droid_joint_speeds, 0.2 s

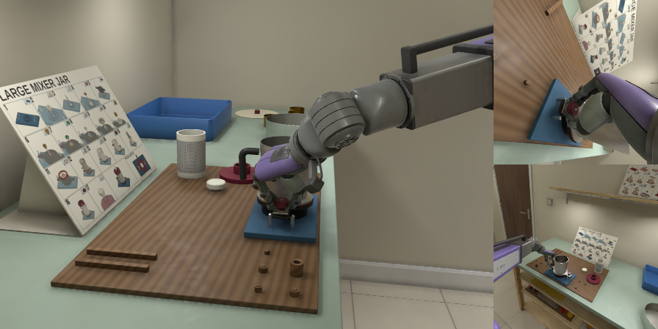R joints -21 77 126 -48 -72 46, 672 92 76, -19 -48 -86, 93 -36 0, 23, tips 13 27 122, 24 64 123, 6 66 122, -8 28 65, -17 31 57. Torso joints 694. Base. Camera 707 934 406, 3 -95 -30, -100 -4 2

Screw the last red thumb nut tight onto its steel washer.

[0.13, -0.09, -0.203, 0.12, 1.25, -1.13, 0.75, -0.003, -0.008, 0.001, 0.002, 0.007, 0.001, 0.000, 0.005, 0.001, 0.000, 0.000, 0.000, 0.000, 0.000, 0.000, 0.000, 0.000, 0.000, 0.00]
